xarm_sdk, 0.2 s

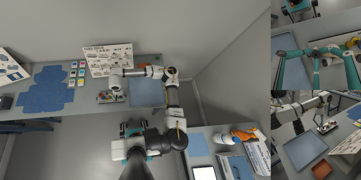R 404 82 881, 0 0 -100, 72 70 0, 20, tips 0 -16 199, 14 7 199, -14 10 199. Base. Camera 107 -11 1790, 36 -4 -93, -12 -99 0
arm.set_servo_cartesian([404.3, 81.7, 880.7, 180.0, -0.3, 134.2])
arm.set_gripper_position(98)
arm.move_thumb(0.0, -16.2, 199.2)
arm.move_index(14.2, 6.9, 199.4)
arm.move_middle(-14.3, 10.0, 199.4)
base.move(0.0, 0.0, 0.0)

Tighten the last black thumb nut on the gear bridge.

arm.set_servo_cartesian([404.4, 81.4, 880.9, 180.0, -0.3, 97.6])
arm.set_gripper_position(22)
arm.move_thumb(0.0, -1.1, 193.8)
arm.move_index(-3.3, -0.9, 192.4)
arm.move_middle(1.5, -3.0, 192.6)
base.move(-0.1, 0.0, 0.0)
